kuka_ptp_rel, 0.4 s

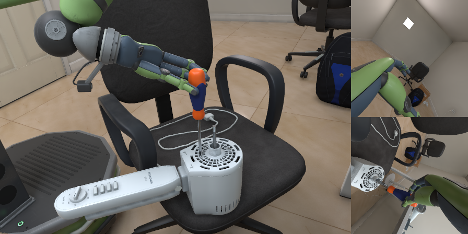R joints 71 72 -50 120 -33 -113 -61, -12 -749 765, -1 -94 -35, 98 6 -18, 22, tips 26 47 145, 23 88 145, 6 80 147. L joints -21 52 0 139 -4 -83 56, 533 -87 1014, 38 -88 -27, -92 -36 -12, 118, tips 15 27 141, 23 -110 144, 6 -110 144. Torso joints 526. Camera -432 -980 987, 72 47 -52, 50 -86 -10

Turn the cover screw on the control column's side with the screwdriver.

R: PTP_REL {A1 0.64, A2 -4.24, A3 4.02, A4 3.20, A5 1.83, A6 3.96, A7 -1.37}
R: GRIP(6.9)
L: PTP_REL {A1 0.03, A2 -0.13, A3 -0.02, A4 0.07, A5 -0.03, A6 0.04, A7 0.03}
